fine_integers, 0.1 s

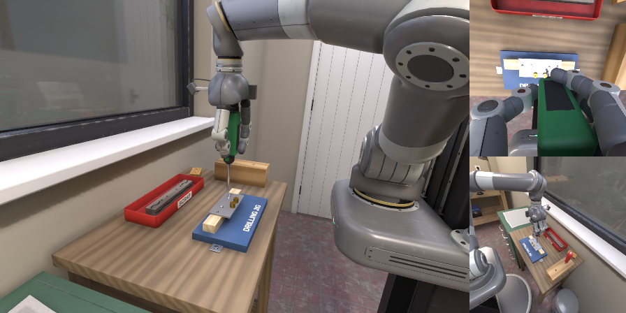R 436 65 1046, 0 -9 -100, 1 -100 9, 36, tips 0 -24 175, 30 12 175, 0 35 179, -30 13 175. Camera 242 616 1200, 29 -91 -29, -95 -32 5
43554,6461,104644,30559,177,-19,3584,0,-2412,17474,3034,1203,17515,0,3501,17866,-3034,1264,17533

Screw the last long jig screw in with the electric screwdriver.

43488,5384,104705,30559,108,-23,2062,0,-457,16693,3034,916,17414,0,1513,17379,-3034,994,17436
